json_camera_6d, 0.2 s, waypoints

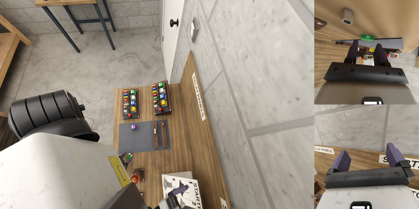R 117 340 418, 83 -52 -20, 38 79 -48, 94. L -195 343 803, 44 -26 86, -78 -59 23, 42. Base. Head 56 69. Camera 906, 0 -36 -93
{"right": {"position": [0.117, 0.340, 0.418], "rotation": [-0.412, -0.323, -0.852, 0.382, 0.787, -0.484], "gripper": 0.094}, "left": {"position": [-0.195, 0.343, 0.803], "rotation": [-0.446, 0.768, 0.460, -0.777, -0.587, 0.228], "gripper": 0.042}, "base": [0.000, 0.000, 0.000], "head": [0.982, 1.200]}

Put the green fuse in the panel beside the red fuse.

{"right": {"position": [0.117, 0.340, 0.418], "rotation": [-0.412, -0.323, -0.852, 0.382, 0.787, -0.484], "gripper": 0.094}, "left": {"position": [-0.194, 0.344, 0.809], "rotation": [-0.447, 0.768, 0.459, -0.777, -0.588, 0.227], "gripper": 0.042}, "base": [0.000, 0.000, 0.000], "head": [0.980, 1.200]}
